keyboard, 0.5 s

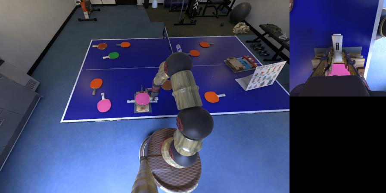R 90 931 505, -7 100 0, 5 1 -100, 29. Base. Head -3 60. Camera 1038, 0 87 49, 100 0 0

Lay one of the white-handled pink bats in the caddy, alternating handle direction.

> a3 f18 k1 q1 x28
